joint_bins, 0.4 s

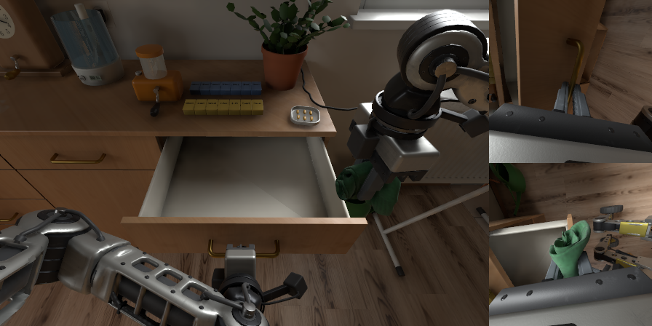R joints 77 52 -68 123 -90 105 -25, 359 -191 882, -1 0 -100, -100 -9 1, 22. L joints 49 14 -108 122 -3 -108 17, 316 6 709, 74 0 -67, -67 0 -74, 10. Torso joints 305. Base. Head 0 46. Camera 121 0 1179, 70 0 -72, 0 -100 0

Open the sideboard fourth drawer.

128 128 128 128 128 128 128 49 128 128 128 128 128 128 128 58 128 128 128 128 128 128
